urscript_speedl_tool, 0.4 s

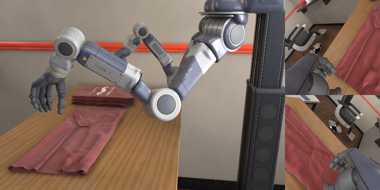R -119 286 1292, 0 100 0, -100 0 -9, 38, tips 15 20 124, 21 73 126, 4 74 125, -13 74 121, -27 76 109. L -273 285 838, 0 100 0, 80 0 -60, 38, tips 15 -21 124, 21 -73 125, 4 -73 125, -13 -74 121, -28 -76 109. Base. Camera 1309, 0 28 96, 100 0 0

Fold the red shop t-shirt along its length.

speedl(in_tool([0.002, 0.005, 0.002, 0.01, 0.00, 0.00]), a=5) # right
rq_move(154) # right
set_thumb([0.000, 0.000, 0.000]) # right
set_index([0.000, 0.000, 0.000]) # right
set_middle([0.000, 0.000, 0.000]) # right
set_ring([0.000, 0.000, 0.000]) # right
set_little([0.000, 0.000, 0.000]) # right
speedl(in_tool([-0.005, -0.002, 0.004, -0.01, 0.00, 0.00]), a=5) # left
rq_move(154) # left
set_thumb([0.000, 0.000, 0.000]) # left
set_index([0.000, 0.000, 0.000]) # left
set_middle([0.000, 0.000, 0.000]) # left
set_ring([0.000, 0.000, 0.000]) # left
set_little([0.000, 0.000, 0.000]) # left
set_base([0.209, 0.066, 0.035])
